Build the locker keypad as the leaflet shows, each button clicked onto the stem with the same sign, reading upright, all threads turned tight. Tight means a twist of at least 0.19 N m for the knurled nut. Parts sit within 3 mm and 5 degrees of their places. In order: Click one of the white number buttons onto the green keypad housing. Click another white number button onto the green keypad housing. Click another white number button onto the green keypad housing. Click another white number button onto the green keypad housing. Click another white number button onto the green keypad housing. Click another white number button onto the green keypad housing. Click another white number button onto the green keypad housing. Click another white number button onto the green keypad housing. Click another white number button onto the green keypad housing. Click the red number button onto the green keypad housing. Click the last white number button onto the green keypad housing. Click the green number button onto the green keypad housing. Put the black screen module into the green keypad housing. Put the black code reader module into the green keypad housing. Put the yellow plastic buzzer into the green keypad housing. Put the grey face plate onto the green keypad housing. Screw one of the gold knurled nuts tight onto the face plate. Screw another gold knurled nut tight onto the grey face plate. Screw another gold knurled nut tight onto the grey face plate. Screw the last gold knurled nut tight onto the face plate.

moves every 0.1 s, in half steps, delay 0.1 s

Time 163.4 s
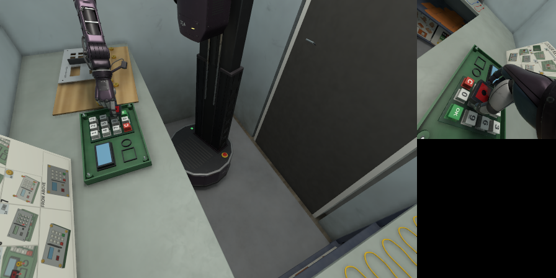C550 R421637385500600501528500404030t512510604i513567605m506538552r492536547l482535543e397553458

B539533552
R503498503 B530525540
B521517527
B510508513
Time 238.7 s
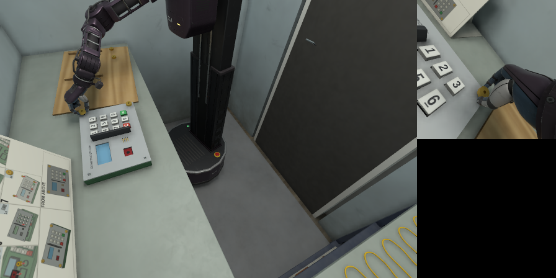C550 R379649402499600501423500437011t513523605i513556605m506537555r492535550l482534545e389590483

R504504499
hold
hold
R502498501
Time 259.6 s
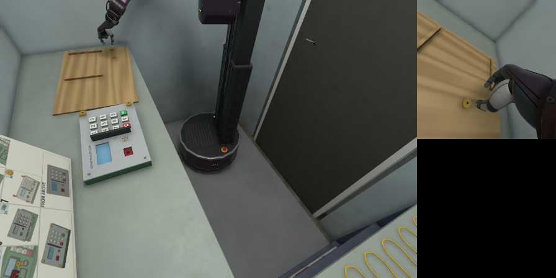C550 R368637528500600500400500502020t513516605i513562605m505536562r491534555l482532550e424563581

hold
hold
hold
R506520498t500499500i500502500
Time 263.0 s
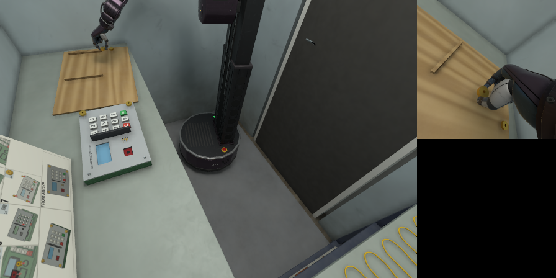C550 R366637511501600500401501485011t513523604i513556605m506537556r492535550l482534545e422565568

hold
R502498499
hold
B500503506
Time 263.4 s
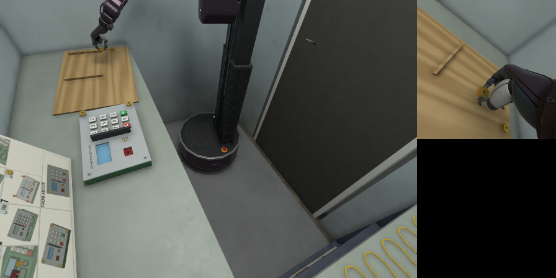C550 R366637511500600500401500484011t513523604i513556605m506537556r492535550l482534545e422565568

B501509516
B501516529
B501523540
B501529551
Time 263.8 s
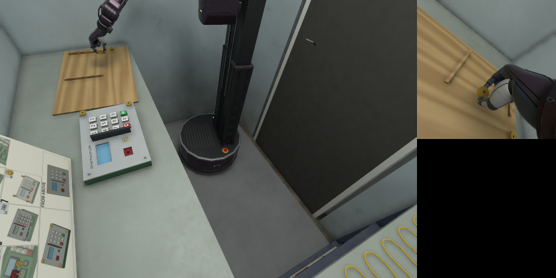C550 R368637498500600500402500479011t513523604i513556605m506537556r492535550l482534545e421565560

B501533560
B501537568
B501541574
B501544579
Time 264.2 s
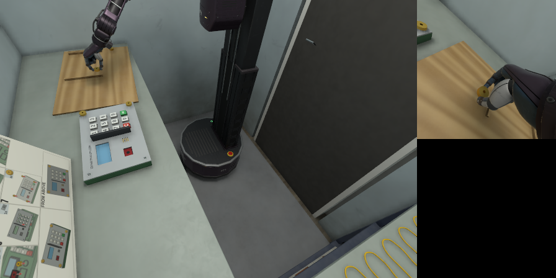C550 R380637451500600500409500459011t513523604i513556605m506537556r492535550l482534545e420565520

B501545581
B501546583
B500545582
B500544580
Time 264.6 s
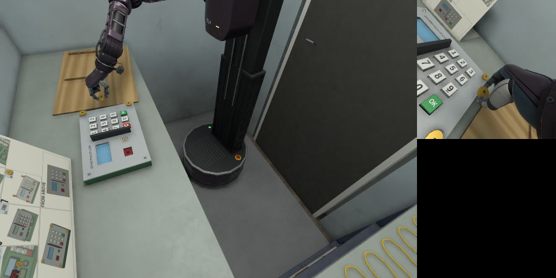C550 R402637407500600500419500442011t513523604i513556605m506537556r492535550l482534545e425565488

B501541574
B501537566
R501498502500498500500 B501533559
B501527549
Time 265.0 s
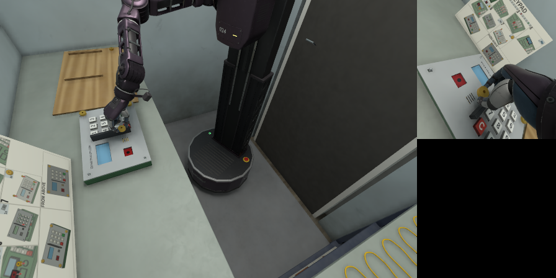C550 R437637365500600500434500425011t513523604i513556605m506537556r492535550l482534545e443565445

B501521538
B501515527
B501508515
hold
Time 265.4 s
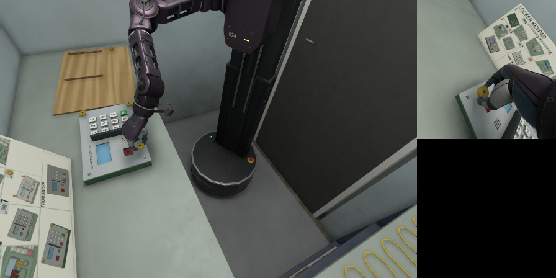C550 R452637351500600501441500419011t513523604i513556605m506537556r492535550l482534545e451565432

hold
hold
hold
hold
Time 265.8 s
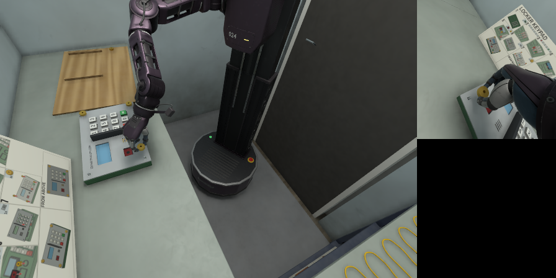C550 R451637352500600500441500419011t513523604i513556605m506537556r492535550l482534545e451565432

R506518498
R506536500
R506548500
R504542501
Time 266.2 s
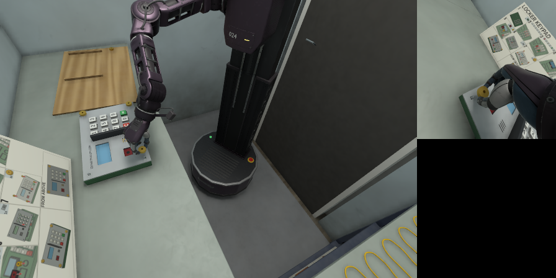C550 R451643352500600500441501419011t513523604i513556605m506537556r492535550l482534545e452569431

R504530501
R502516501
hold
Rt501506499i500494499r500500499
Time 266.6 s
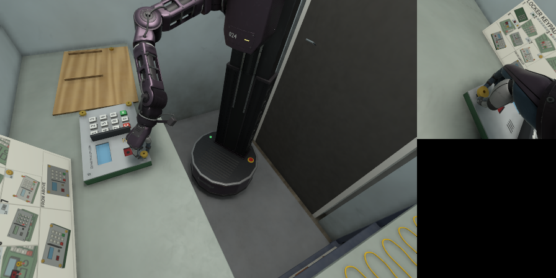C550 R452647352500600500441500419011t513523604i513556605m506537556r492535550l482534545e453572430

hold
hold
hold
R504498501499500502500
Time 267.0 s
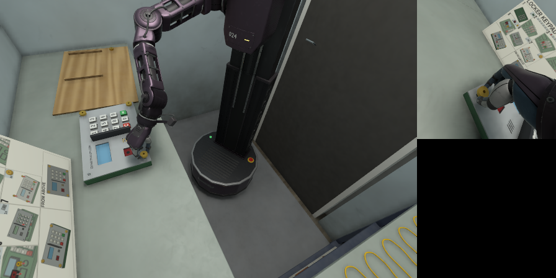C550 R452647352500600500441500419011t513524604i512557605m506537556r492535550l482534545e453572430

R507498502
R507500502
R504502501
R504504499
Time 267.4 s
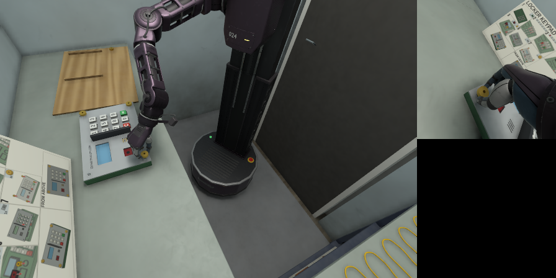C550 R452647352499600500441499419011t513524604i512557605m506537556r492535549l482534545e453572430

R504506499
R504508501
R502508501
R502506501
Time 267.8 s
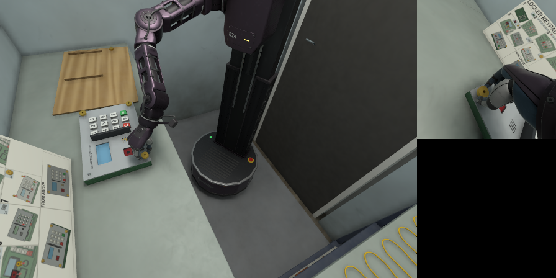C550 R452649352499600500441499419011t513524604i512557605m506537556r492535549l482534545e454574430

R502506501
hold
hold
Rt499506499
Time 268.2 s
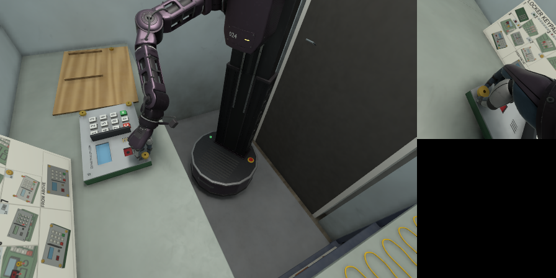C550 R452649352499600499441499419011t513524604i512556605m506537556r492535549l482534545e454574430

hold
hold
R528502503501500489500t500503499i501497499
R545502506503500482500t501500500i500499500e500494500
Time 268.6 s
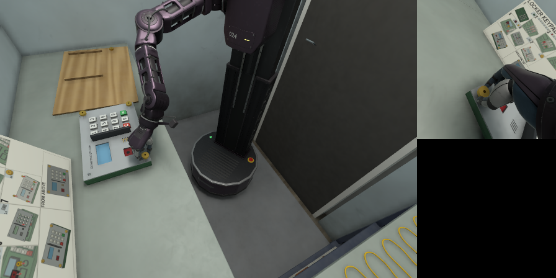C550 R454649352501600500441500419011t512524605i512557605m506537556r492535549l482534545e454574430

R526502511506500490500t501498500i500502500
R487498514508500506500t501497500i500503500
R468498526512500513500t500497500i500503500
R464498527513498515500i500501500
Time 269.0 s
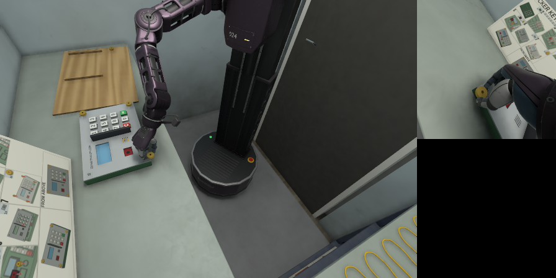C550 R455650354503600504441505419015t513521605i513559605m506537556r492535549l482534545e453573430

R460500499499500519500
R460498459483500519500t500499500m500500501r500500501l500500501
R489498453479500508500m500499504r500499502l500499502
R523500464483498492500r500498503l500498503e513510488
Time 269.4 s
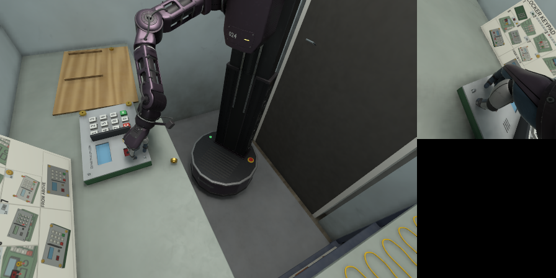C550 R447650351492600499441495419016t513519605i512560605m506537557r492534550l482534546e455575429

R540498472486498485500t499499500m500500504
R539498475487500485500r500500502l501499502
R543498505501500483500
R544500540518500483500m500500501r500500501
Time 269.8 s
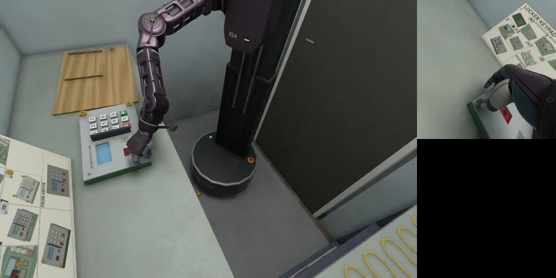C550 R454650346501600492441494419017t513519605i512560605m506537561r492533553l482532548e456576428

R518498549521500494500r500500502l500500501
R484498538515500508500
R467498530513498515500
R466500526513498515500r500501501l500501501e493484504
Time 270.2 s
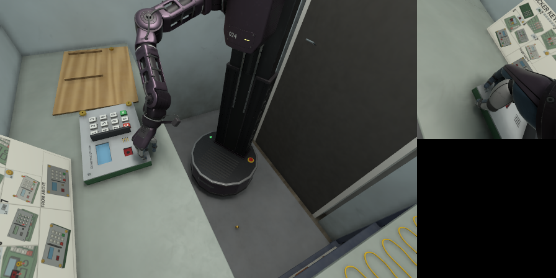C550 R454649355501600504442504419017t512519605i513560605m506537562r492533555l482532549e453573431

R460500497500500516500e505496495
R460498461482500517500e517512485
R489498453479500508500m500500501
R523500464486500494500
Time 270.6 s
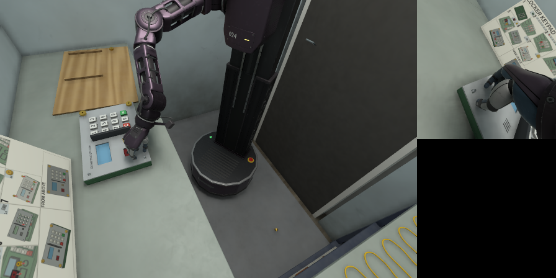C550 R447650351492600499442495419017t512518605i513560605m506537562r492534556l482533550e455574429

R539498470487500485500
R539498475487500485500
R543498507501500483500
R545500542516498483500
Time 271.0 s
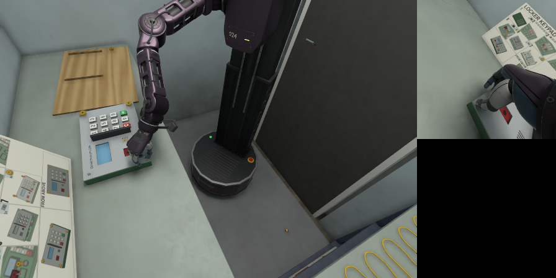C550 R455650347503600494441497419017t512518605i513560605m506537562r492534556l482533550e456575428

R518498549519498495500
R483498536515500508500
R465498531514500515500e492482502
R466498526513500515500
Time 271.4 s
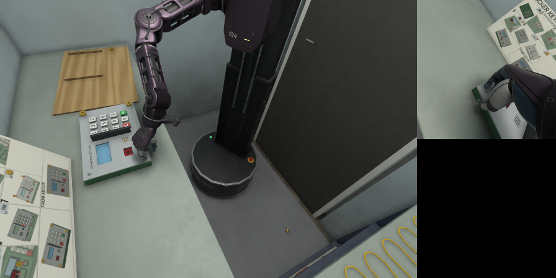C550 R454649355502600504441504419018t512518605i513560605m506537562r492534556l482533550e453573430

R460500499499500517500
R460498461483500519500
R489500453481500507500
R523498464485498492500
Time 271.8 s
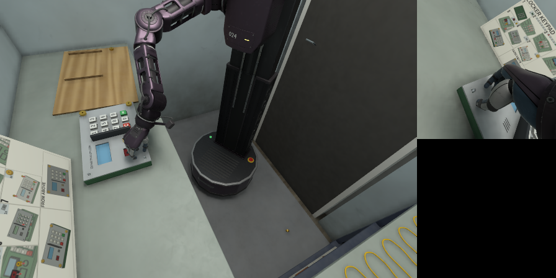C550 R447650351492600499441495419017t512518605i513560605m506537562r492534556l482533550e455574429

R541498470486498485500
R541498474487500485500
R543500505501500483500e499494498
R544500540517500481500e484480511
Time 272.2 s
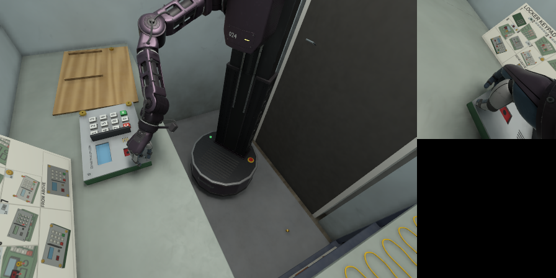C550 R455650347503600494441496419017t512518605i513560605m506537562r492534556l482533550e456576428

R516498550519500495500e480476512
R484498538515500508500
R467498530513498515500
R466498526513498515500
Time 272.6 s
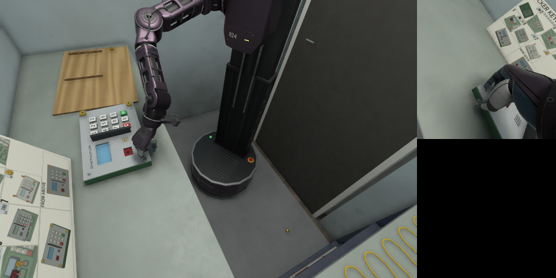C550 R455650354503600503441504419017t512518605i513560605m506537562r492534556l482533550e453573430

R460500499499500519500
R460498461484500519500
R489498451481500505500
R523498464485500492500
